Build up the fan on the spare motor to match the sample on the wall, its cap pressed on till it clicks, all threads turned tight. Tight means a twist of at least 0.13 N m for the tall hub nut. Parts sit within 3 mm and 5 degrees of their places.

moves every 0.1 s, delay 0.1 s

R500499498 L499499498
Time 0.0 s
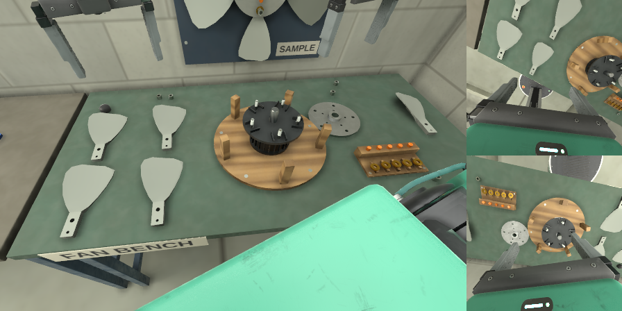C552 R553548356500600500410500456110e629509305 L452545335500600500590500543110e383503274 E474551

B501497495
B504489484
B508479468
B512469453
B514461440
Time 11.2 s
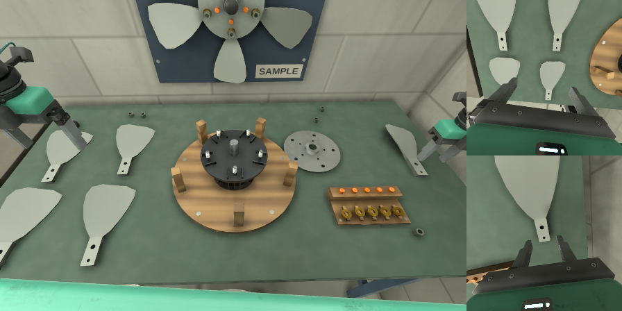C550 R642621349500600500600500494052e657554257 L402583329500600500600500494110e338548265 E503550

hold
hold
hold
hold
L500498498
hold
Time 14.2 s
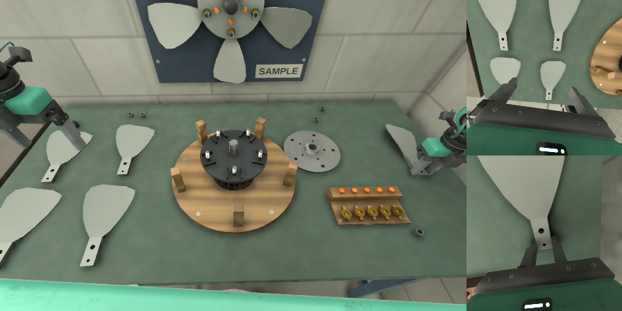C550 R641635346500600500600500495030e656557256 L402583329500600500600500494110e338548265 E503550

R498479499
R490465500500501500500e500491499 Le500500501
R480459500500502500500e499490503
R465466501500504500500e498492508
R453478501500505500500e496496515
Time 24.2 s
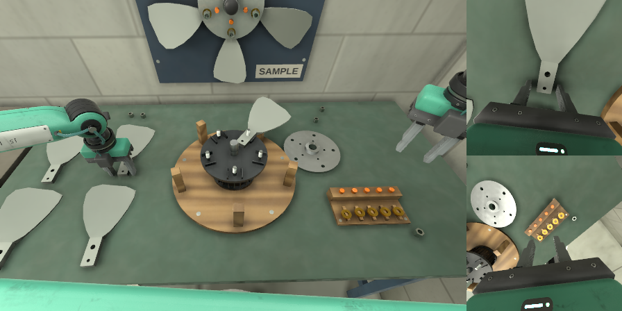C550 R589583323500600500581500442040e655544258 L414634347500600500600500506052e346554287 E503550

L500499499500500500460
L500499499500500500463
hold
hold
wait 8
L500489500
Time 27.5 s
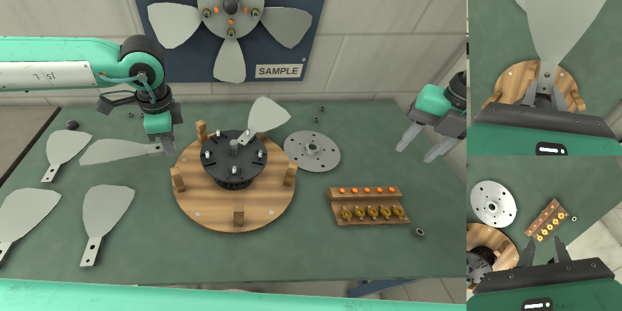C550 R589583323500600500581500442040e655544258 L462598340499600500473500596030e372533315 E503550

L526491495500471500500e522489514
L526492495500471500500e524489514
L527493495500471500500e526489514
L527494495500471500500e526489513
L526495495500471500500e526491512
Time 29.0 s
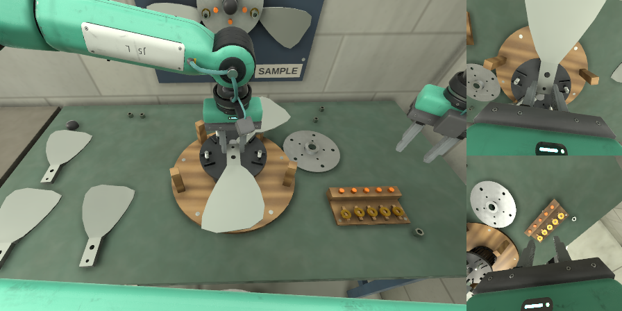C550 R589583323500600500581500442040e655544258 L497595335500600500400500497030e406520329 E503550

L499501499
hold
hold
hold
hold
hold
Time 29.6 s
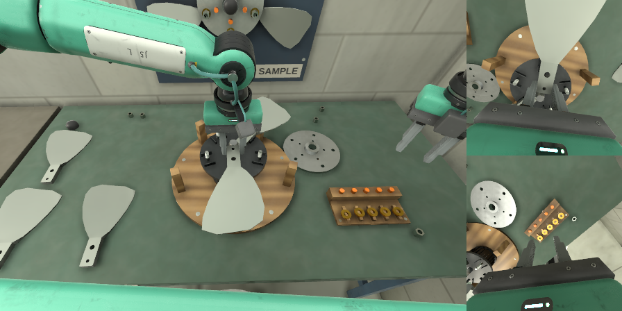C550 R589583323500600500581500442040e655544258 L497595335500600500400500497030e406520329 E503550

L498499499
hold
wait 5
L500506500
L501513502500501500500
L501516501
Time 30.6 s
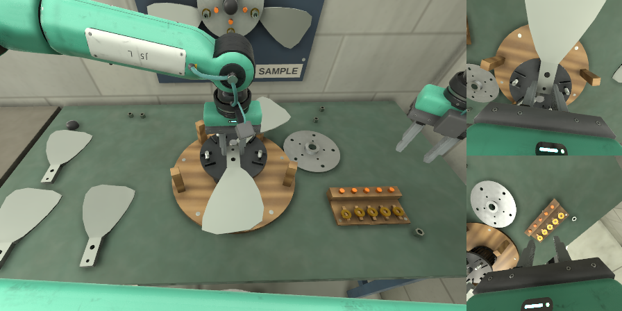C550 R589583323500600500581500442040e655544258 L497598335500600500400500498030e407522330 E503550

L500515500
L499515499
L498516498
L499517499
L499515499
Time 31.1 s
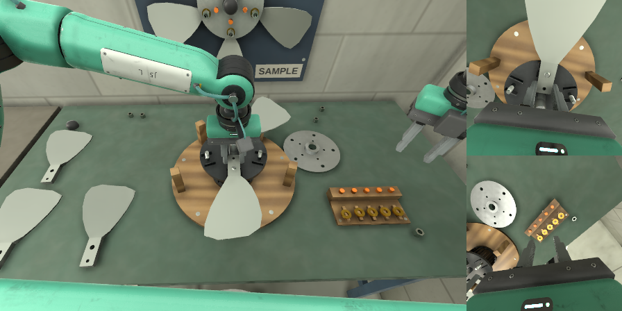C550 R589583323500600500581500442040e655544258 L498607336500600500400500498030e408526332 E503550

L499509499
hold
hold
L499500499500501500510
hold
L499500499500500500500
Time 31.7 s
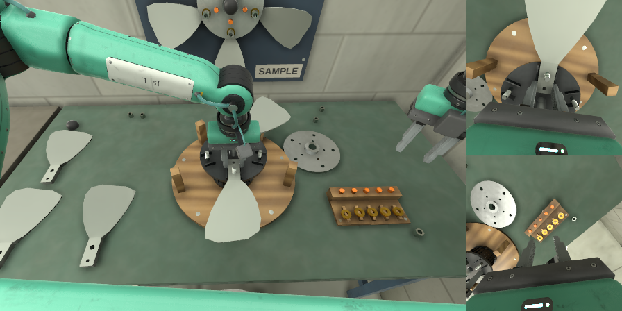C550 R589583323500600500581500442040e655544258 L498609336500600500400500499040e408528332 E503550

hold
L499497499
L499487499
L497475499500500500511e496485494
L487466500
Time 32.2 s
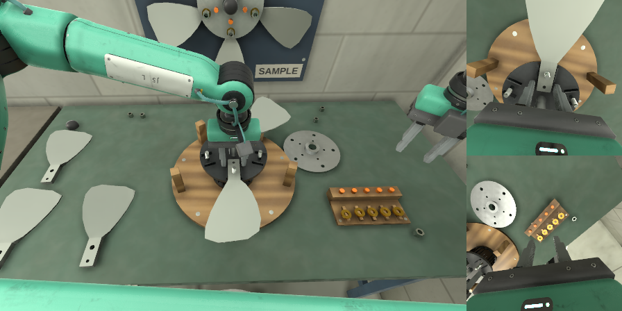C550 R589583323500600500581500442040e655544258 L497605335499600500400499499041e408525331 E503550

L475464500500500500511
L459475501500499499500
L446491502
L440501502
L440503502500499501500e449508472
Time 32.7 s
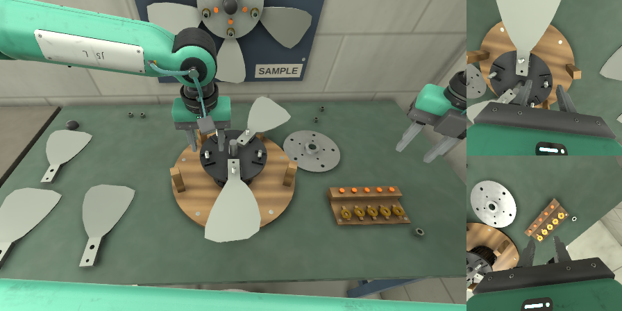C550 R589583323500600500581500442040e655544258 L476595337501600500400501498052e385523321 E503550

L441505502
L442508502
L442511501
L442512502500499500500e460517464
L442512502
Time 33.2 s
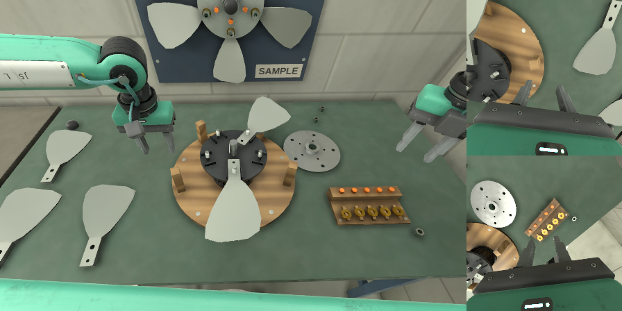C550 R589583323500600500581500442040e655544258 L446600339500600500400500497052e361530303 E503550

L442512502500499500500
L442512502500499501500
L442512502
L443512502500499501500e477518462
L442513502e481516463
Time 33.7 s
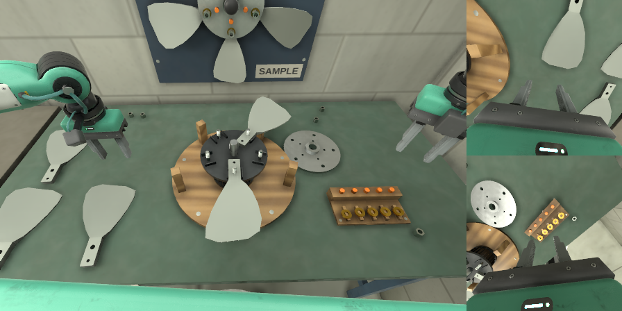C550 R589583323500600500581500442040e655544258 L416606341500600500400500495052e344542281 E503550

L443512502500499500500e484515464
L443512502
L444512502500499501500
L443513502500499501500
L443512502
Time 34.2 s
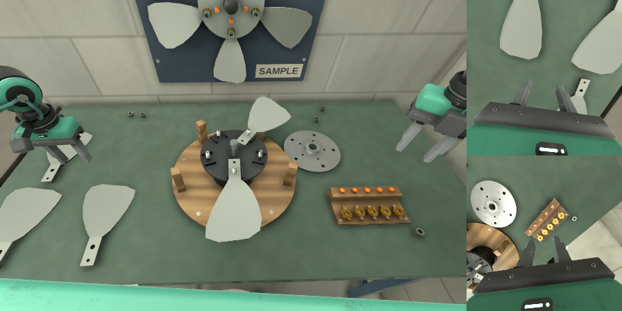C550 R590583323500600500581500442040e655544258 L387613343500600499400500494052e337550264 E503550

L442512502
L443512502501499501500
L447511501
L467506500500499501500
L487501500
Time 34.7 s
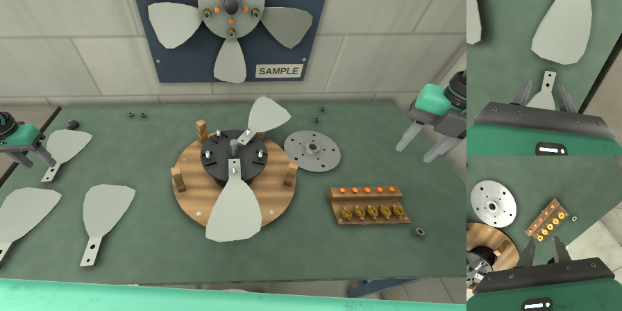C550 R590583323500600500581500442040e656544258 L361619344500600500400500492052e336554254 E503550

hold
hold
L501499499
hold
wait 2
L501499499
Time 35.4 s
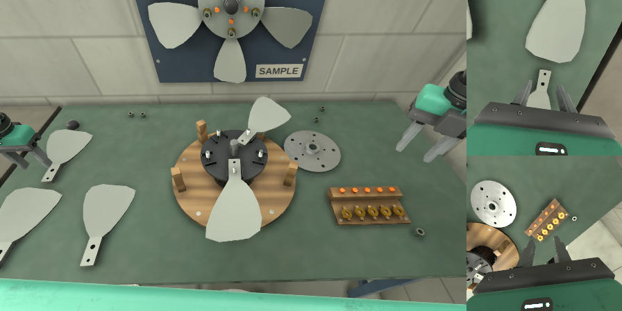C550 R590583323500600500581500442040e656544258 L360619344500600500400500492052e336554254 E503550

L502499499
L502499500
hold
L501499499
hold
L500501498
L499516495500501500500
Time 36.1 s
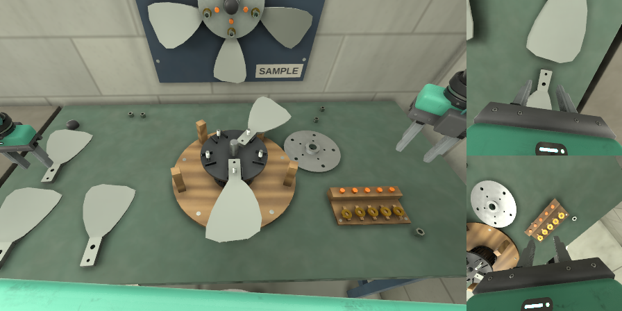C550 R590583323500600500581500442040e656544258 L361619344500600500400500492052e336554255 E503550

L499531492
L499535493500501500500
L500528496
L500516499
hold
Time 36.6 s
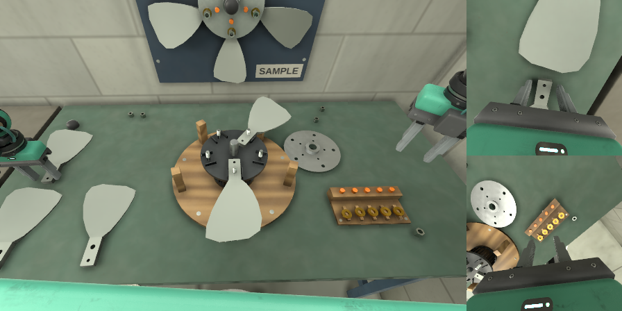C550 R590583323500600500581500442040e656544258 L360633342500600499400500494052e336555255 E503550

hold
L501499499501500500460
L501499499501500500460
L500499499500500500460
L500499499500500500470
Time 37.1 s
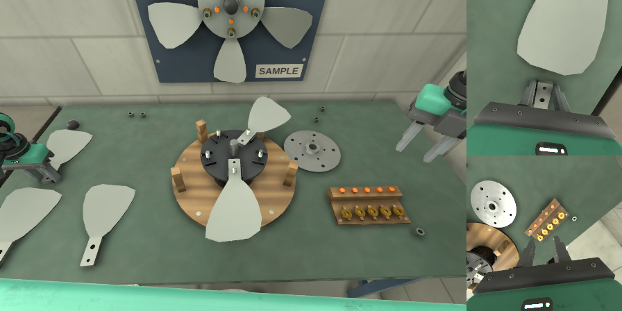C550 R590583323500600500581500442040e656544258 L360634342500600500400500494030e336555255 E503550

hold
hold
L500489499
L502478499
L512466501500499500500
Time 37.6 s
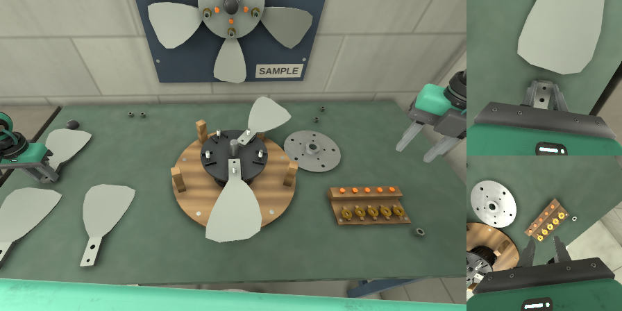C550 R590583323500600500581500442040e656544258 L360630342500600500400500494030e336555254 E503550

L525461501500497500500
L540467503500495500500e503490514
L550477504500494500500e505487523
L555484505500494500500e506485528
L556486504500494499500e508485531
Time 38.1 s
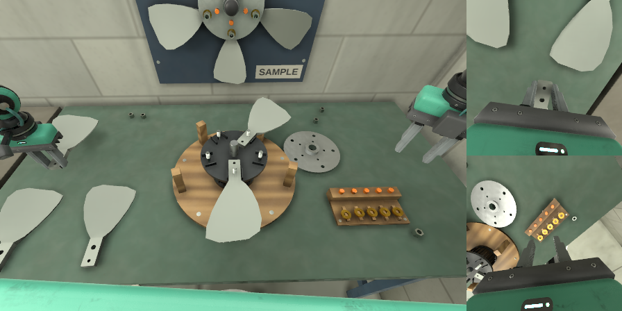C550 R590583323500600500581500442040e656544258 L380616344499600500401499485030e337551262 E503550

L557485504500493499500
L556485504500493500500
L556486504501493500500
L556486504501493499500e518482539
L556486504500493499500e521480540
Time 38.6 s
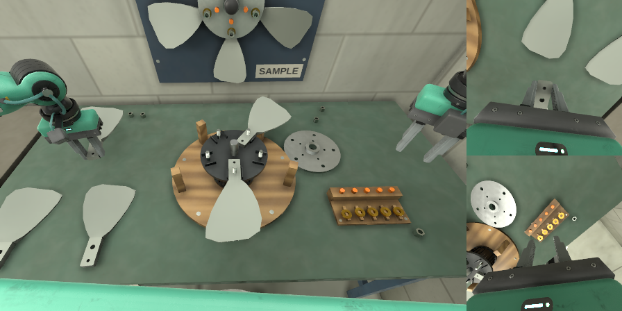C550 R589583323500600500581500442040e655544258 L410609346500600500404500472030e344542281 E503550

L555485504500494500500e524481541
L555485504501494500500e528482541
L555485504501493499500e530481539
L556486504500493499500e535480540
L555486504500493500500
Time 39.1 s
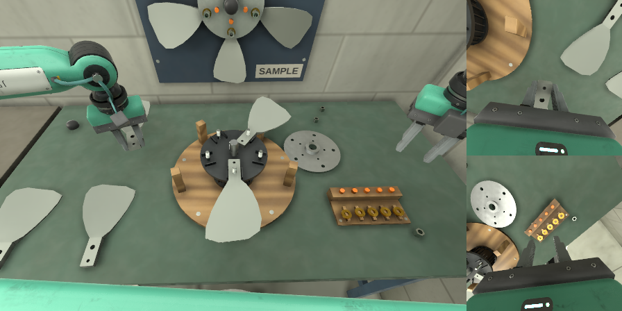C550 R589583323500600500581500442040e655544258 L438602348500600499408500461030e359532301 E503550

L555486504501493500500
L555486504501493499500
L554487504500494499500
L555488504500494500500e547486530
L555489504501493500500e549486527
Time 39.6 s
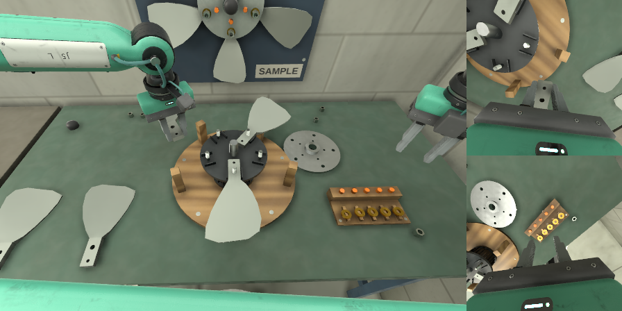C550 R589583323500600500581500442040e655544258 L467596350500600499413499450030e381524319 E503550

L555490504501493500500e549489524
L555491503500493499500e550492522
L551494503500494499500
L533499502501496500500
L511505500
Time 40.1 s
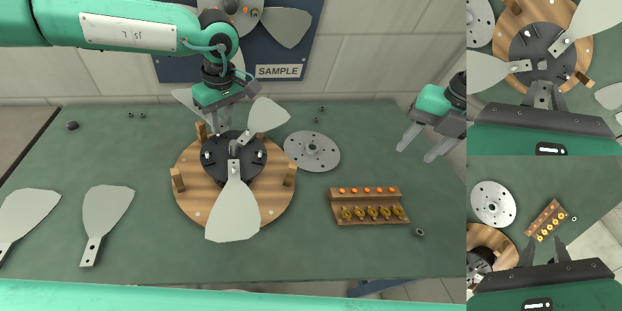C550 R589583323500600500581500442040e655544258 L493593352499600499420499441030e404520328 E503550

L498506499
L496504499
hold
L500500499
hold
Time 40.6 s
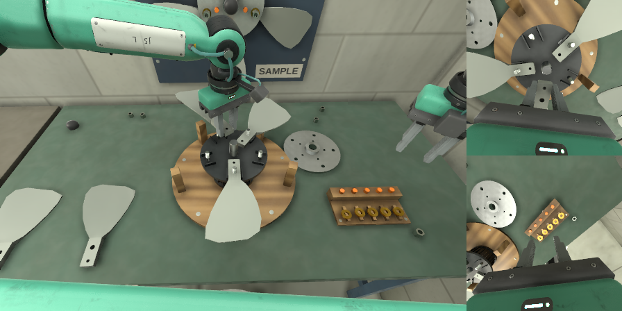C550 R589583323500600500581500442040e655544258 L493595352500600500420500440030e405521329 E503550

hold
hold
hold
L498499499
L497499499
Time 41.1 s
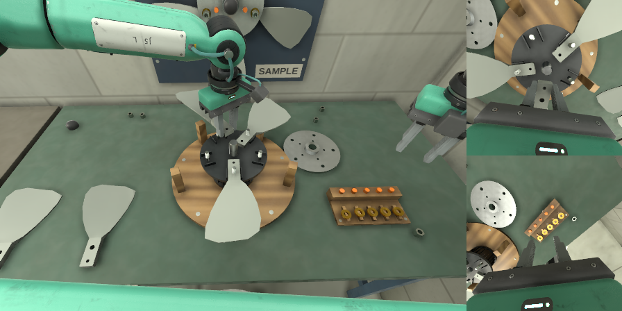C550 R589583323500600500581500442040e655544258 L493595352500600500420500440030e405521329 E503550

hold
L497499499
hold
hold
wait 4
L496506504
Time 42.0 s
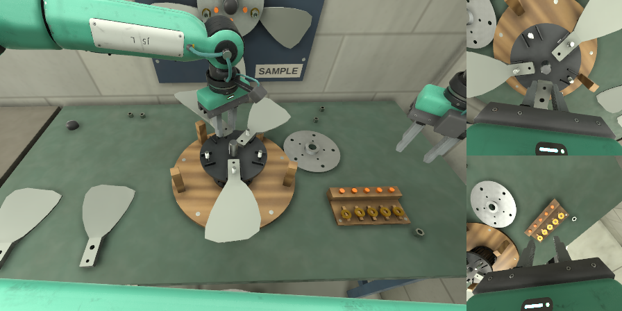C550 R589583323500600500581500442040e655544258 L493595352500600500420500440030e404521329 E503550

L494513508501500500500
L494517506
L497515502
L499515499
L500516498
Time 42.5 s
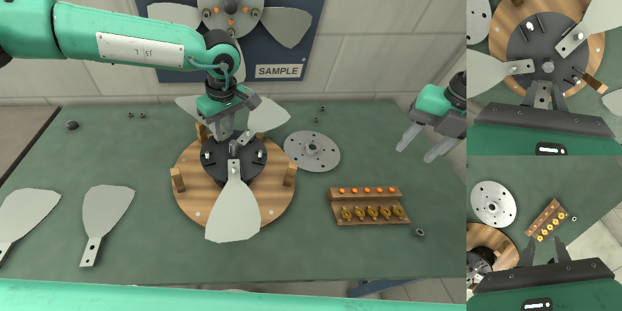C550 R589583323500600500581500442040e655544258 L491603355500600500420500440030e404526330 E503550

R499499499 L499517499
L499515499
L499509499
L499503499
hold
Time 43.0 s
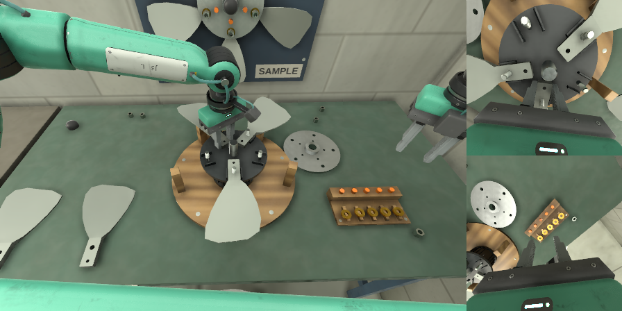C550 R589583323500600500581500442040e655544258 L491609355500600500420500440030e404529331 E503550

hold
hold
L499501499500500500510
hold
hold
hold
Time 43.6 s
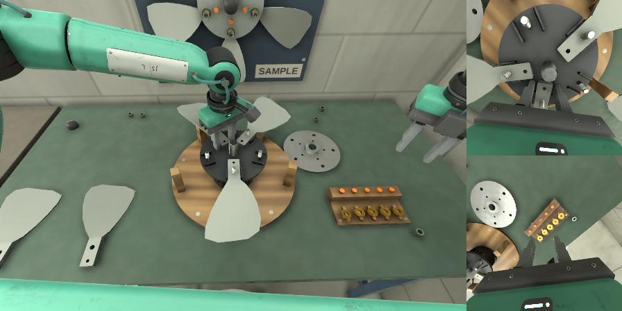C550 R589583323500600500581500442040e655544258 L491609355500600500420500440040e404529331 E503550

L499493499
L499481499
L493470496500501500507
L481463491500503500500
L467469485500504499511e468485481
L455484480500506499500
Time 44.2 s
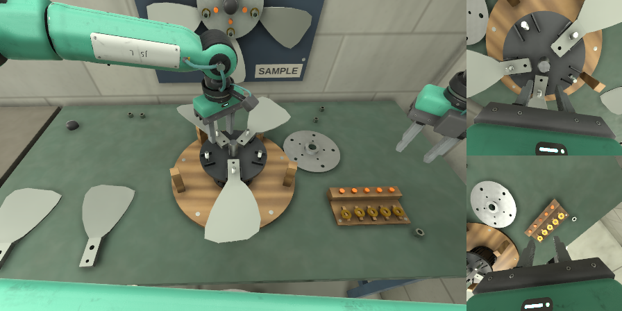C550 R589583323500600500581500442040e655544258 L486597352500600500418500443052e396522326 E503550

L448497476500507500500
L446503476500507501500
L447506476500507501500
L447508476500507500500
L447509476499507500500e454513463
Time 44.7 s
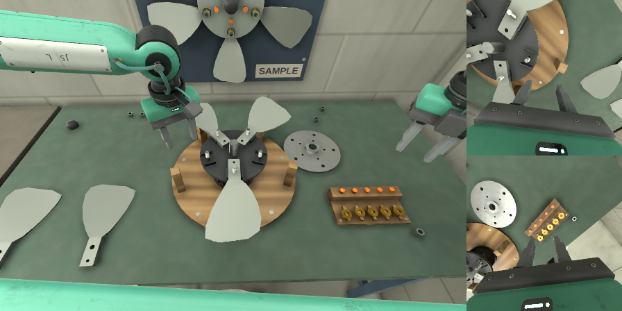C550 R589583323500600500581500442040e655544258 L460597341500600501412500453052e370526310 E503550

L447510476499507500500
L448510476500507501500
L448511475500507501500
L448511476500507501500
L448511476499507500500
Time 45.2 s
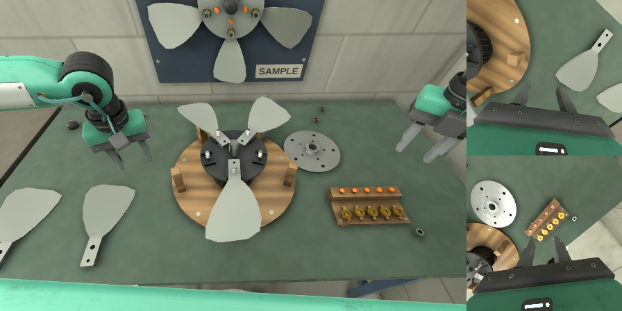C550 R589583323500600500581500442040e655544258 L433602329500600500406500465052e348537286 E503550

L448510476499507500500
L448510476500507501500
L448511476500507501500
L448511476500507501500
L449511474500507501500
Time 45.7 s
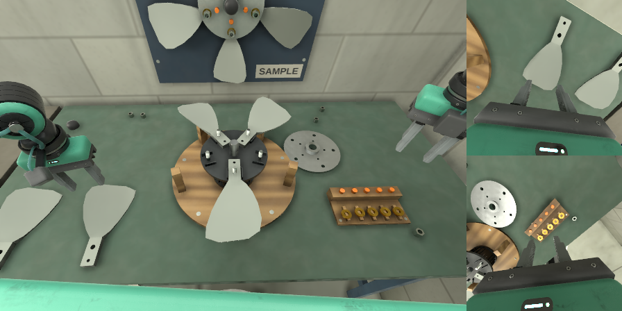C550 R589583323500600500581500442040e655544258 L406608318500600500403500477052e335554253 E503550

L451510472500507501500e499537435
L452510469500507500500e505539433
L453510467500506500500
L454510466499506501500
L455510466500506501500
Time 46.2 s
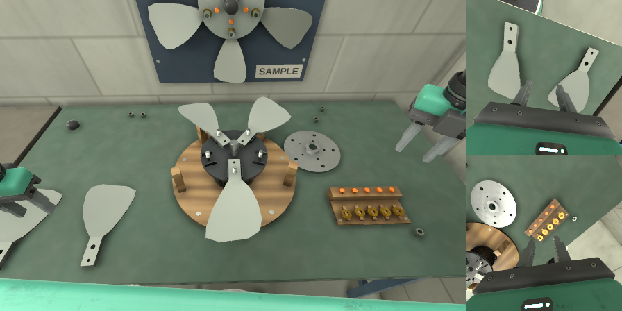C550 R590583323500600500581500442040e656544259 L381614303501600500401501489052e338572218 E503550

L455510465500506501500e520510444
L454510465500506501500
L463508472499505501500
L481504486
hold
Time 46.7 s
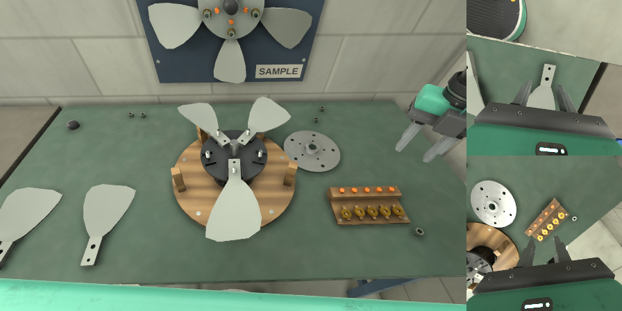C550 R590583323500600500581500442040e655544259 L360619288500600500400500499052e347576196 E503550

hold
hold
hold
hold
hold
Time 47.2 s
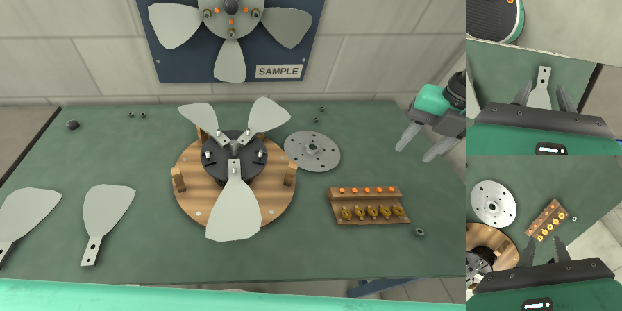C550 R590583323500600500581500442040e655544259 L360619287500600499400500499052e347576196 E503550

L501499500
L502499500
L502499500
hold
hold
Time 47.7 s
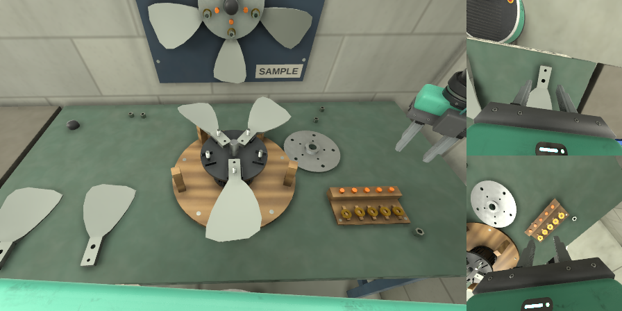C550 R590583323500600500581500442040e655544259 L360619288500600499400500499052e347575196 E503550

L501515490e507505489
L502531483e512506480
L501536485501501500500e511504482
L501529494e504501493
L500518499500500500500
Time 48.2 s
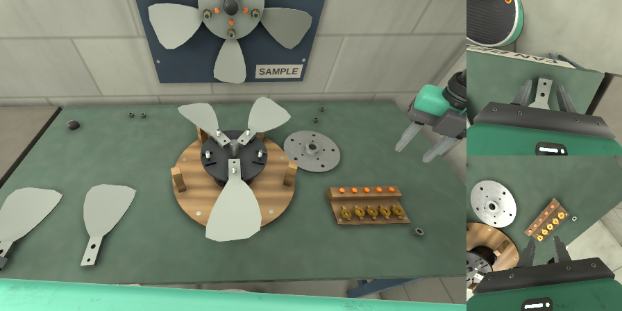C550 R590583323500600500581500442040e655544259 L361632283500600500400500500052e350577191 E503550

L500507500
hold
hold
L500499499500500500460
L500500499500500500460
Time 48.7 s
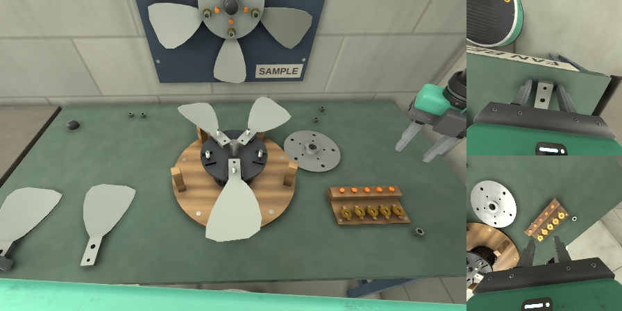C550 R590583323500600500581500442040e655544259 L360634283500600500400500500040e350577191 E503550

L500500499500500500461
hold
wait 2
L500490499
L502479500e499500502
L508466507501503500500e494498511
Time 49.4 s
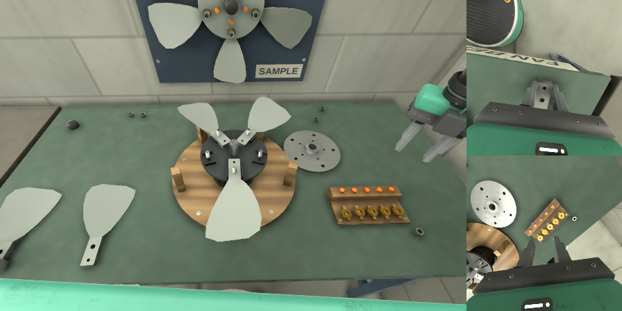C550 R590583323500600500581500442040e655544259 L361631283500600499400500500030e350576191 E503550

L517459516501506500500e487497524
L528464527500510500500e478491540
L536475535500513500500e474486554
L540482538500515500500e474481560
L541483538500515499500e478479563
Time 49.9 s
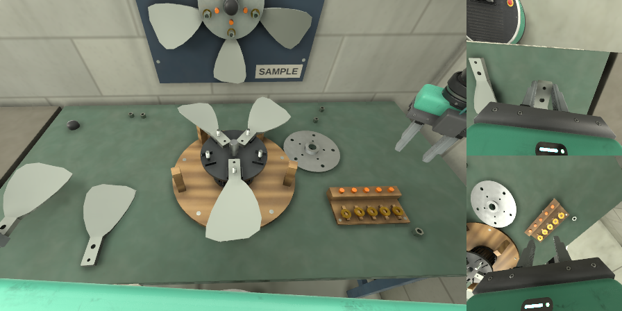C550 R590583323500600500581500442040e655544259 L373616295499600499401499515030e340571212 E503550

L543482536501516499500e484476567
L544482534501516499500
L547482531501517500500
L548481528501517499500
L550480524501518499500
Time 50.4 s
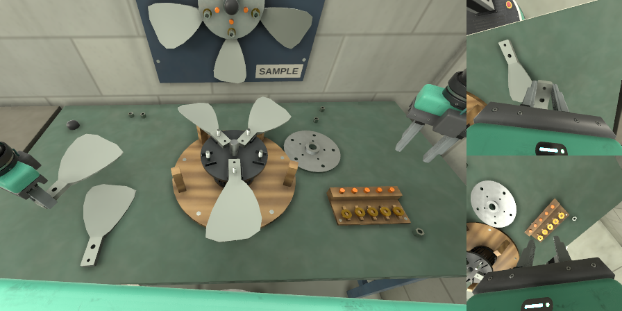C550 R590583323500600500581500442040e655544259 L396607313499600499410499544030e335556248 E503550

L551480520501519499500
L553480516500519499500e516468563
L553480515500520499500e521467561
L554482515501520499500e528467560
L555487514501520499500
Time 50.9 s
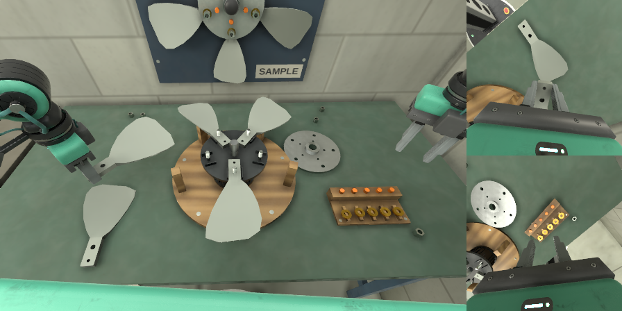C550 R589583323500600500581500442040e655544258 L423597323499600499431500572030e344540280 E503550

L556491514501521499500
L557494515500522499500
L556496515500521499500e544482552
L557497515500521499500e548484549
L557497515501521499500e548488544
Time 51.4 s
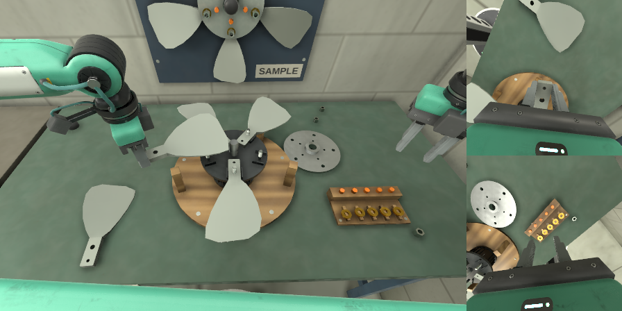C550 R589583323500600500581500442040e655544258 L452594330499600499462500593030e366529308 E503550

L556498515501521499500e550493540
L556497516501521499500
L556497516500521499500
L555497515500521499500
L556497515501522498500e553502525
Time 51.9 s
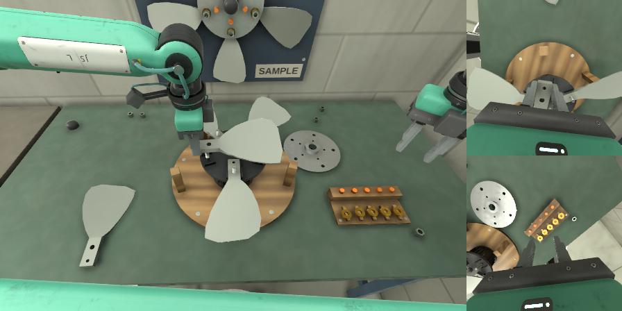C550 R589583323500600500581500442040e655544258 L482593338499600499500501600030e394526327 E503550

L555498515501521498500e552502521
L552498515501520499500e551505518
L532502509501512499500e533507511
L511506504e511505504
L498506501
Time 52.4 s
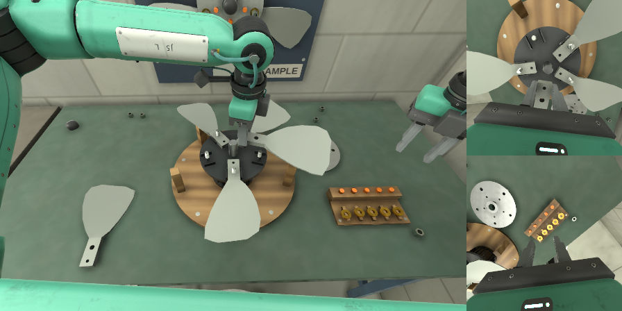C550 R589583323500600500581500442040e654544258 L505593343499600500530500596030e413528333 E503550

L496504500500500499500
hold
hold
hold
hold
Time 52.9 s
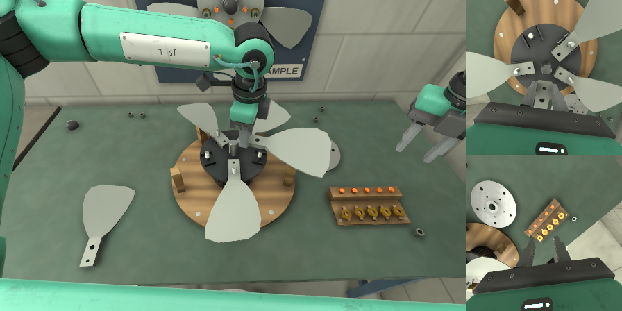C550 R589583323500600500581500442040e655544258 L505595344500600500530500595030e413528334 E503550

L498499499
hold
L498499499
L497499498
hold
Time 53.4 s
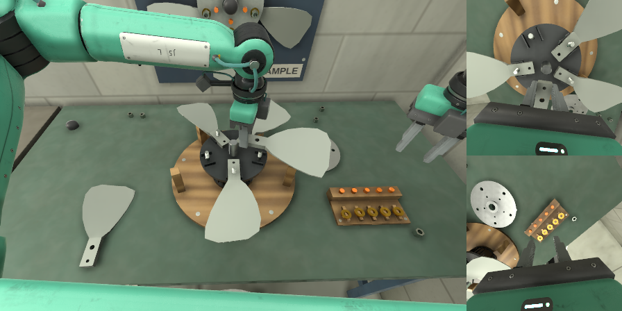C550 R589583323500600500581500442040e655544258 L505595344500600500530500595030e413529334 E503550

hold
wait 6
L500499499
hold
hold
hold
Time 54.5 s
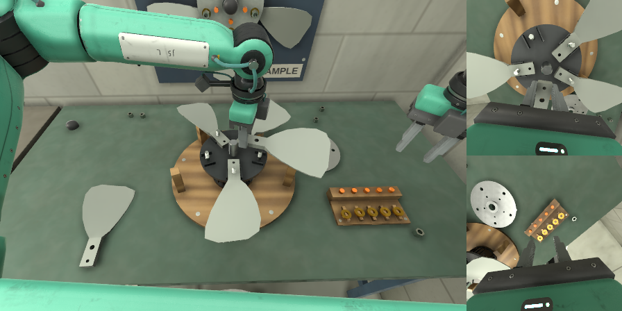C550 R589583323500600500581500442040e655544258 L505595344500600500530500595030e413528334 E503550

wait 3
L505506497500501500500
L510513495
L508516496500501499500
L503514498
L499515499
